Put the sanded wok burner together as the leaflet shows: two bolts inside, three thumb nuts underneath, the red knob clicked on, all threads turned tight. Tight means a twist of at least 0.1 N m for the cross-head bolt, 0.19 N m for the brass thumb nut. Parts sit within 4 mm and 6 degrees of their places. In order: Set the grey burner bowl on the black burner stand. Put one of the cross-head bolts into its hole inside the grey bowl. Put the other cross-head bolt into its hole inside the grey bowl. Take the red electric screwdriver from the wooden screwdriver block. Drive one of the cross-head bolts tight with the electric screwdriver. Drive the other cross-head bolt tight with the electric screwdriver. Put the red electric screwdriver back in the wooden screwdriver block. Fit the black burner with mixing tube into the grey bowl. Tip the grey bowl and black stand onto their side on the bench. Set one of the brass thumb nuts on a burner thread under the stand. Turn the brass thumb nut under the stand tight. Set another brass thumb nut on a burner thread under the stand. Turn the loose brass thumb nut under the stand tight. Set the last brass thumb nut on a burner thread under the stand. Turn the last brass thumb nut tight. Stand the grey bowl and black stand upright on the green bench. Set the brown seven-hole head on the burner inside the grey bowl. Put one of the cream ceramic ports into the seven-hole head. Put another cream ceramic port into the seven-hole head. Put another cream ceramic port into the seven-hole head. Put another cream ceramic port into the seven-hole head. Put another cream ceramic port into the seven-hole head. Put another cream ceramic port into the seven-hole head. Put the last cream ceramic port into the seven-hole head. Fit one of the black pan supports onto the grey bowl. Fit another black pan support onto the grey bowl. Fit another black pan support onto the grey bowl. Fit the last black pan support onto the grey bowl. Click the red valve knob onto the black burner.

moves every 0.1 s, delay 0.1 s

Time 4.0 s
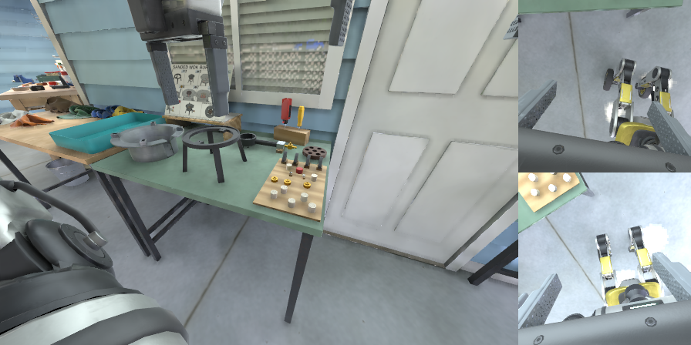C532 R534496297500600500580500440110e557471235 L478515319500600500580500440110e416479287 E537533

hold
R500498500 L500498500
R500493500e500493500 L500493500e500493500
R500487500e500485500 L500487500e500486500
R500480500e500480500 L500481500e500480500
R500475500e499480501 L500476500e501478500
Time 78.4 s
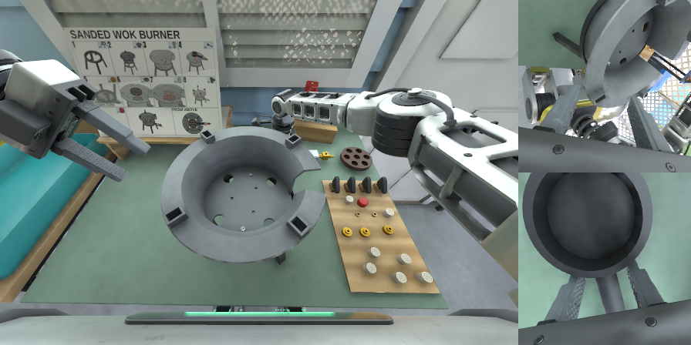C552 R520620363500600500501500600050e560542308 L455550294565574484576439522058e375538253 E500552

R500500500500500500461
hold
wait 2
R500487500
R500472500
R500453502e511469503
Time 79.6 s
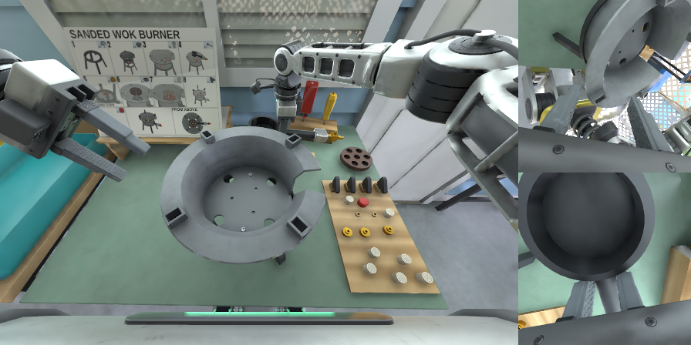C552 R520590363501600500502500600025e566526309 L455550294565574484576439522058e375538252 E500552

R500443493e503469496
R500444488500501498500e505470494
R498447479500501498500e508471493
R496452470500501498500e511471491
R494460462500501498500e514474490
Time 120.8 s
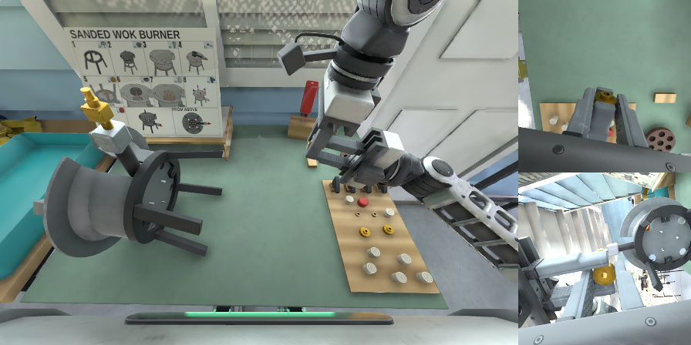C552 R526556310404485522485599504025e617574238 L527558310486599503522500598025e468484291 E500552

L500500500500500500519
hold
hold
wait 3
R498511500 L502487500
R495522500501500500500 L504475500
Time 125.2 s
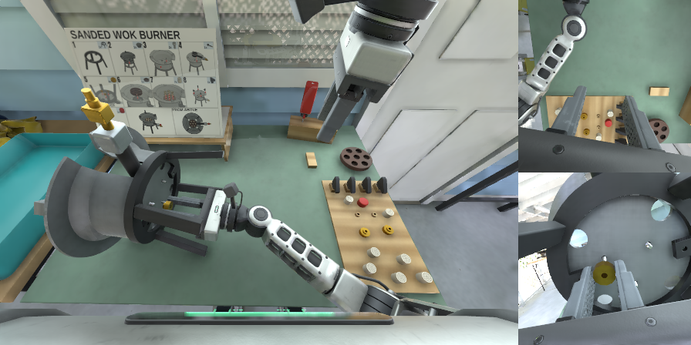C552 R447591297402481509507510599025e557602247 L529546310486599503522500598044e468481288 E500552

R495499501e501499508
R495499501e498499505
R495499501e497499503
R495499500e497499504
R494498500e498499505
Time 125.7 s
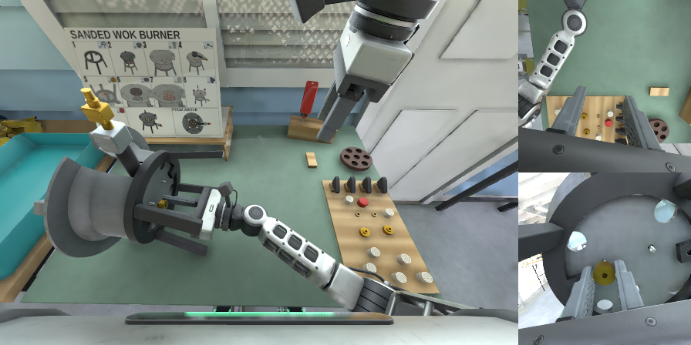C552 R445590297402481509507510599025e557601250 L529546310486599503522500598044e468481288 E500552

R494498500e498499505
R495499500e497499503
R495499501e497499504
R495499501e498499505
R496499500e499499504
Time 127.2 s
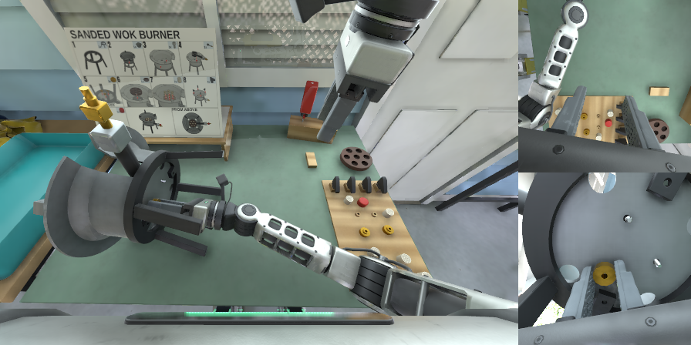C552 R441589298402481509488586550025e560598261 L529545310486599503522500598044e468481288 E500552

R499501500452491504510e501498504
R499500500490498501507
R500500500531506497500
R500500500551510495500
R501500500556511495500
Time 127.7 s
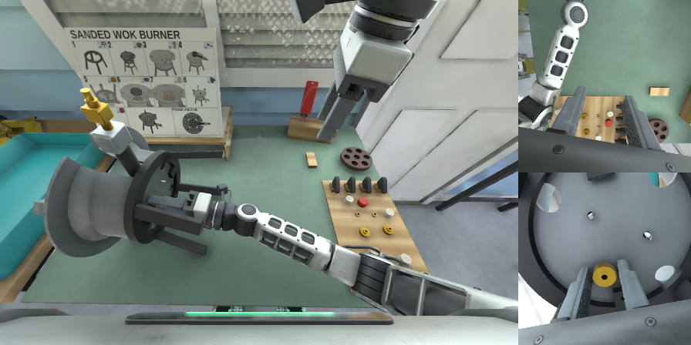C552 R441589297402481509482597514032e559598260 L529546310486599503522500598044e468481288 E500552

R500500500556511495500e491504485
R500500500555511495500
R500500501555511495500e495502492
R501500500555511494500e498501497
R501500500556511494500e501500500
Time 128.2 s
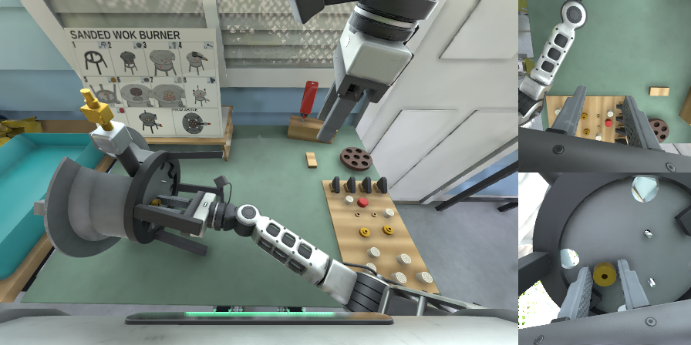C552 R441589298402481509501539592032e555600252 L529546310486599503522500598044e468481288 E500552

R501500500556510495500e500500500
R500500500555510495500e500500501
R500499500555511495500e500500501
R500500500556511495500e501500500
R501500500549509496468e500500500
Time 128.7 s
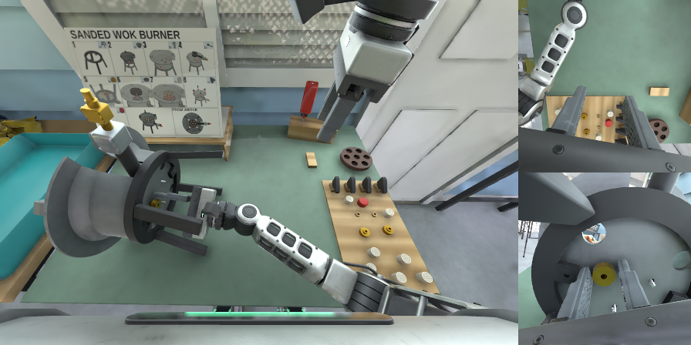C552 R441589298402481509519441579032e555600252 L529546310486599503522500598044e468481288 E500552

R500500500510502499500
R500500500469494503500
R500500500448490505500
R500500500444489505500
R500500500444489505500
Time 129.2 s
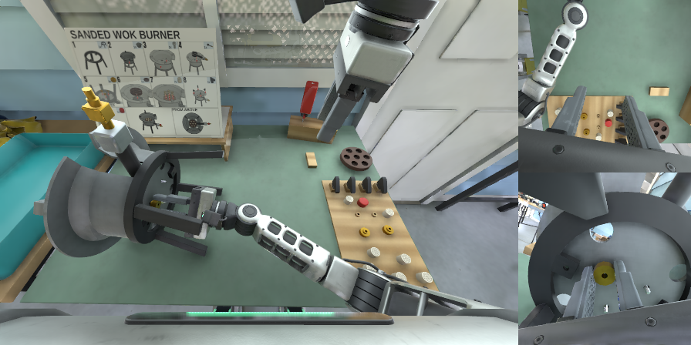C552 R441589298402480509518443580023e557600255 L529546310486599503522500598044e468481288 E500552

R500500500445490505500e509495516
R499501500445489505500
R500501500444489505500
R500501500444489504500e503497507
R500501500445489504500
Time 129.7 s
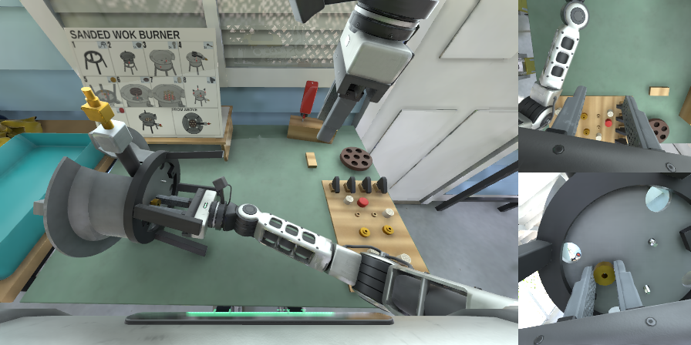C552 R441589298402481509500541591023e560597262 L529546310486599503522500598044e468481288 E500552

R500501500445489505500e500500500
R500500500444489505500e499501499
R499500500444489504500e500500500
R499500500452491504510
R500500500490498501509
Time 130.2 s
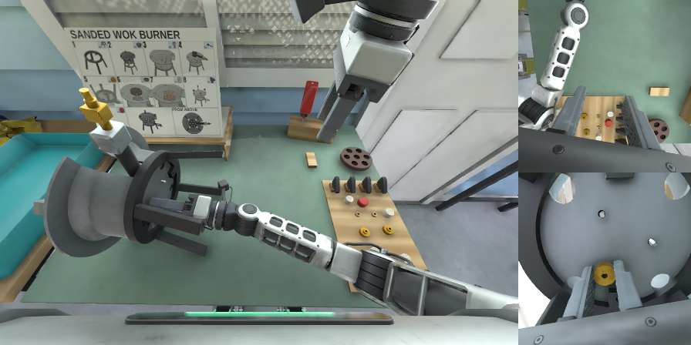C552 R441589298402481509482598511023e561597263 L529546310486599503522500598044e468481288 E500552

R500500500531506497500
R500499500552510495500
R500499500556511495500
R500500500555511495500e490505484
R500500500555510495500
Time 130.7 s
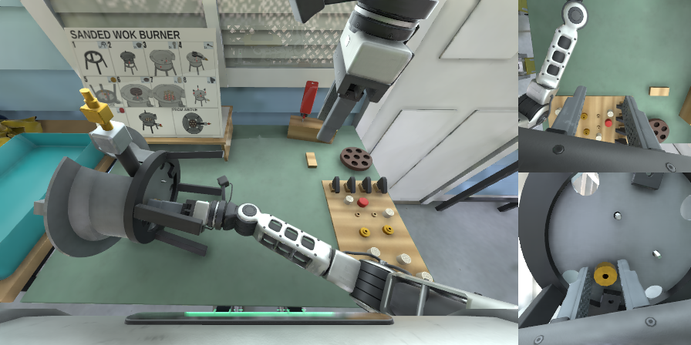C552 R441589298402481509489584553032e558599257 L529546310486599503522500598044e468481288 E500552

R500500500555510495500e494502491
R500500500555511495500e497501496
R500500500556511495500e500500499
R500500500556511495500e500500500
R500500500555511495500e500500500
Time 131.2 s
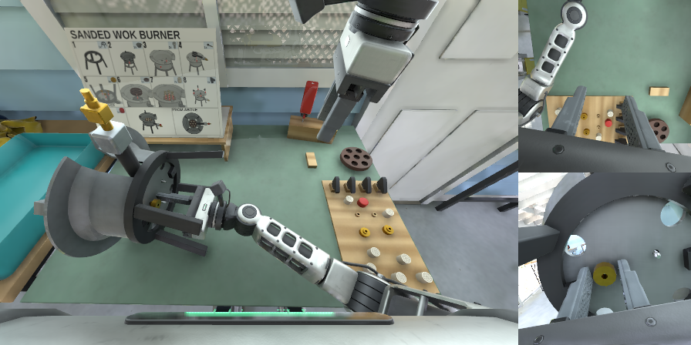C552 R441589298402481509509498600032e555600253 L529546310486599503522500598044e468481288 E500552

R500500500555511495500e500500500
R500500500556511495500e500500500
R500500500548509496468e499500500
R500500500510502499500
R500500500469494503500
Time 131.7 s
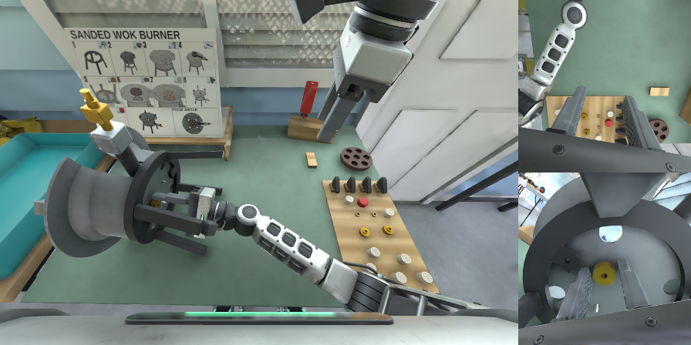C552 R441589298402480509521416551028e555600253 L529546310486599503522500598044e468481288 E500552

R500500500449490505500
R500500500445489505500
R500501500444489505500
R500501500444489505500e509495516
R500501500445489505500
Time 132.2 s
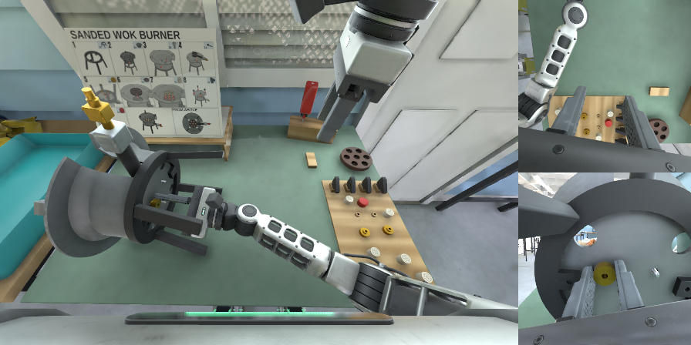C552 R441589298402480509513481597025e558599257 L529546310486599503522500598044e468481288 E500552

R500501500445489505500
R500501500444489505500e503497507
R500501500444489505500e500499502
R500501500445489505500e499500500
R500501500445489505500e500500500
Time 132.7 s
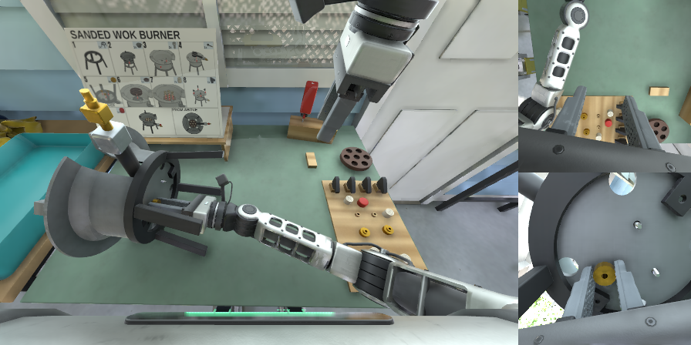C552 R441589298402481509492574567025e561597263 L529546310486599503522500598044e468481288 E500552

R500500500445489505500e500500501
R500500500448490504500e499500500
R500500500467493503500
hold
R500500500498500500500
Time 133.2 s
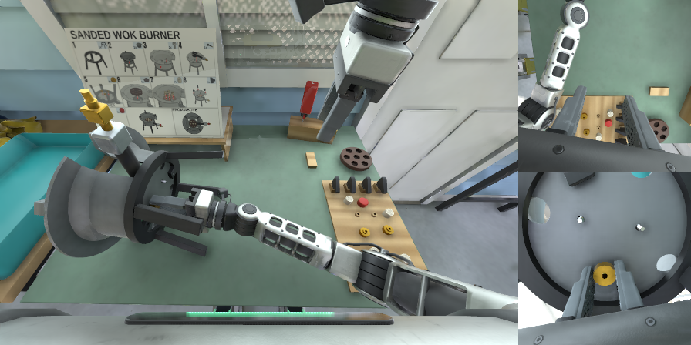C552 R441589298402481509480596483025e561597263 L529546310486599503522500598044e468481288 E500552

hold
hold
R500500500523504498510
R500500500546509496507
R500500500555511495500e492506485
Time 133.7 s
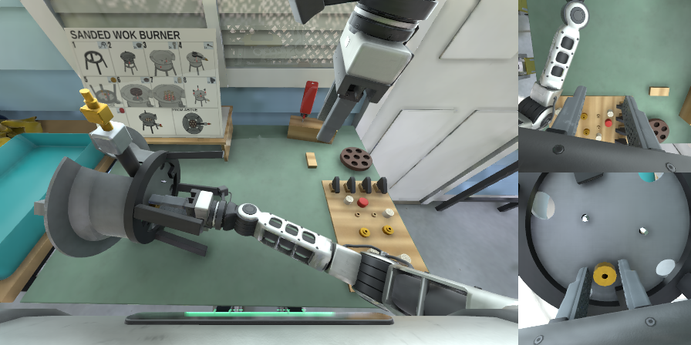C552 R441589298402481509482598504035e560598262 L529546310486599503522500598044e468481288 E500552

R500499500555511495500
R500499500555510495500
R500500499555510495500e492503487
R500500500555511495500e496502493
R500500500556511495500e498501498
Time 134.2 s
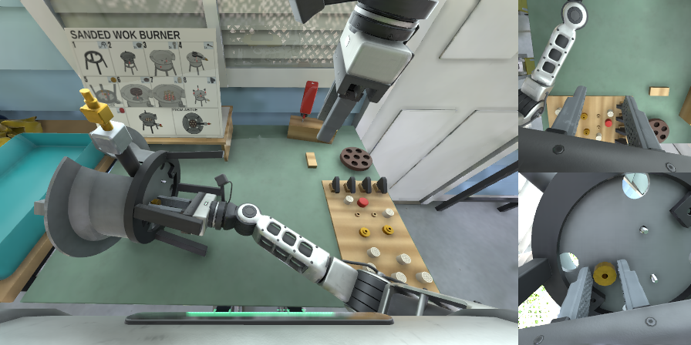C552 R441589298402481509498548588032e556600253 L529546310486599503522500598044e468481288 E500552

R500500500556511495500e499500500
R500500500555511495500e500500500
R500500500555511495500e500500500
R500500500556511495500e500500500
R500500500556511495500e500500500
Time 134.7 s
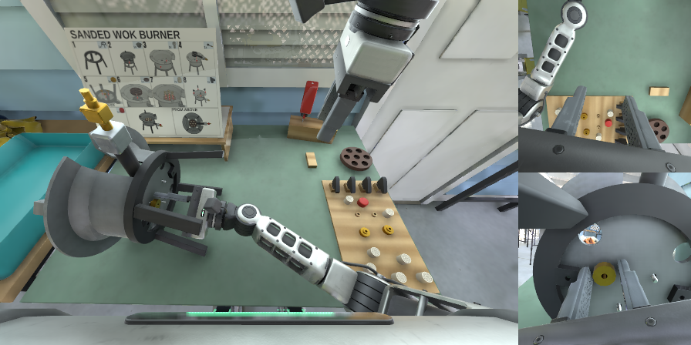C552 R441589298402481509518450585032e555600253 L529546310486599503522500598044e468481288 E500552

R500500500548509495468e500500501
R500500500510502499500
R500500500469494503500e507497511
R500500500448490505500
R500500500444489505500
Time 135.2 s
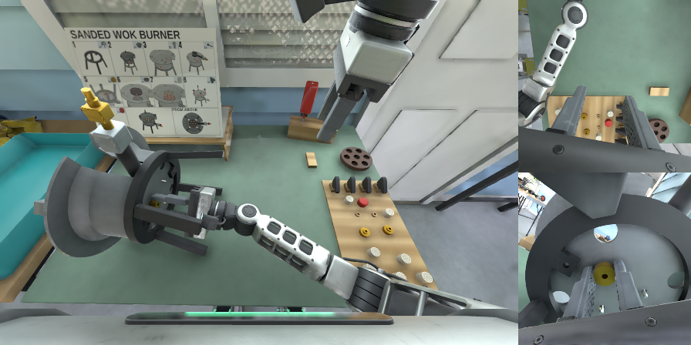C552 R441589298402481509519435574023e556600255 L529546310486599503522500598044e468481288 E500552

R500501500444489505500e509495516
R500501500445489505500
R500501500445489505500
R500501500445489505500e503497506
R500501500445489505500e501499501
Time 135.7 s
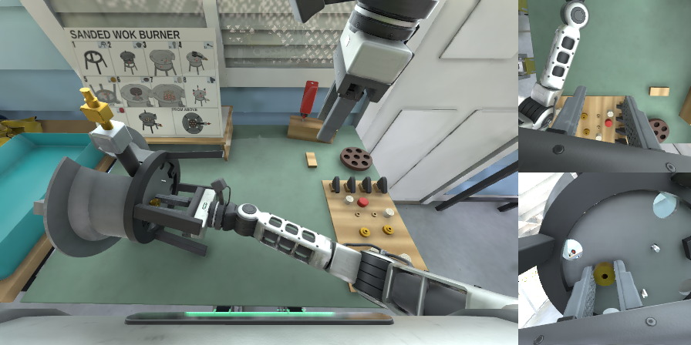C552 R441589298402481509502532595023e560597262 L529546310486599503522500598044e468481288 E500552

R500501500444489505500e500500500
R500501500444489505500e500500500
R500501500445489505500e499500499
R500501500445489505500e499500499
R500501500452491504510e500501499
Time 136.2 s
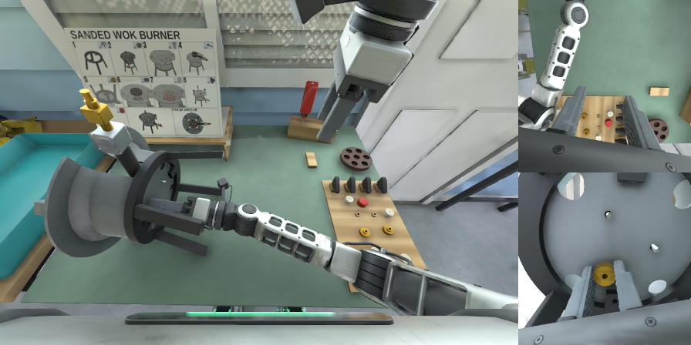C552 R441589298402481509483596521023e560597263 L529546310486599503522500598044e468481288 E500552

R500500500490498501509
R500499500531506497500
R500499499551510495500
R500499500555510495500
R500499500556510495500e490504485
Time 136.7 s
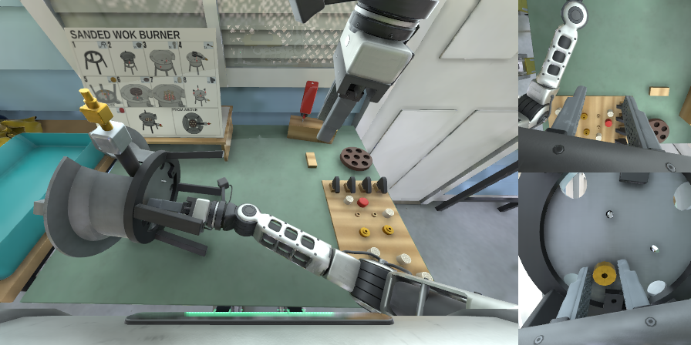C552 R441589298402481509487589543032e559599258 L529546310486599503522500598044e468481288 E500552

R500500500556511495500
R500500500556511495500e494502491
R500500500555511495500e498501498
R500500500555511495500e501500502
R500500500555511495500e501500502
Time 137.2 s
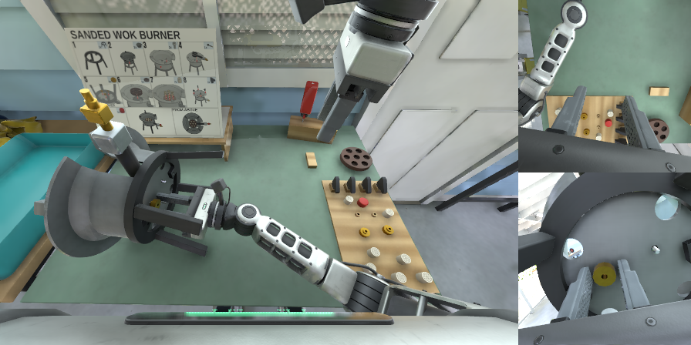C552 R441589298402481509508509599032e555600252 L529546310486599503522500598044e468481288 E500552

R500500500556510495500e500500502
R500500500556511495500e500500501
R500500500556511495500e500500500
R500500500548509495468e500500500
R500500500510502499500e503499504
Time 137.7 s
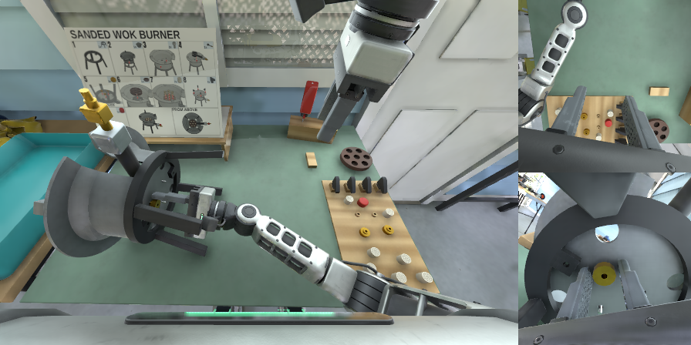C552 R441589298402481509521420557030e555600253 L529545310486599503522500598044e468481288 E500552

R500499500469494503500
R500500500449490505500e509495515
R500501500445489505500
R500501500444489505500
R499501500444489505500e507495515
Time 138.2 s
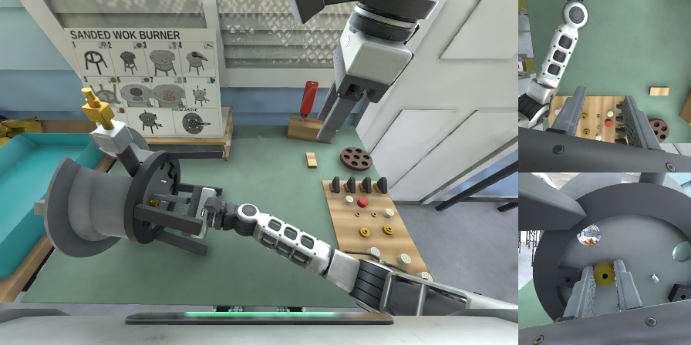C552 R441589298402480509514471594023e558599258 L529546310486599503522500598044e468481288 E500552

R499501500444489505500e505496512
R500501501445489505500e502498505
R499501500445489505500e500499501
R499501500444489504500e500500501
R499501500444489505500e500500500
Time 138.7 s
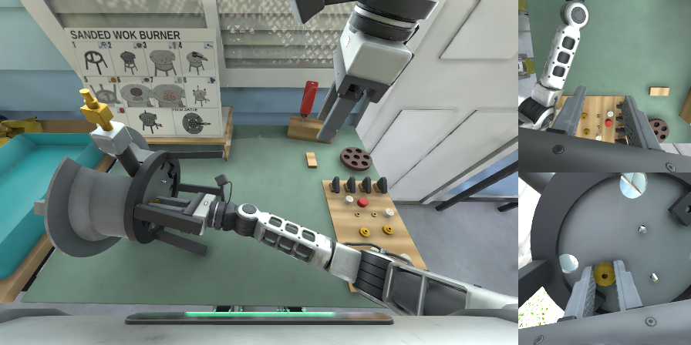C552 R441589298402481509494567574023e560597263 L529546310486599503522500598044e468481288 E500552

R499501500445489505500e500500500
R499501500445489505500e500499501
R499501500452491504510e500500500
R500500500489498501509
R500499500531506497500
